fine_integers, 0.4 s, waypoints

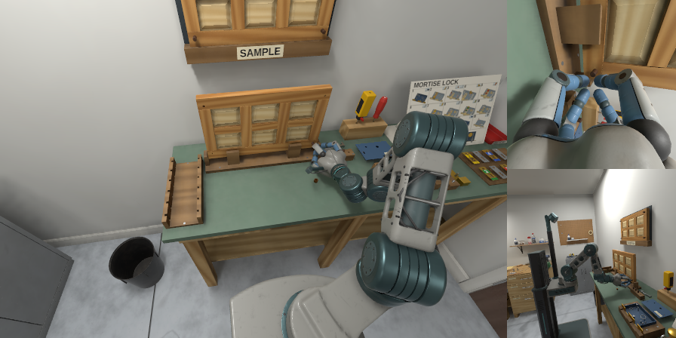R 625 -215 34, 96 0 -28, 20 -70 68, 18, tips 0 -19 157, 20 0 156, 0 18 156, -17 0 157. Base. Head -9 49. Camera 18 151 657, 65 -10 -75, -15 -99 0
62450,-21515,3361,20290,8441,15216,1784,0,-1860,15714,1958,0,15611,0,1824,15621,-1713,0,15668,0,0,0,-1493,8480

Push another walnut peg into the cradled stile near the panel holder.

62340,-24953,3741,24173,10101,10587,2036,0,-1960,15714,1958,0,15711,0,2024,15721,-2013,0,15768,-29,0,-2,-1496,8476
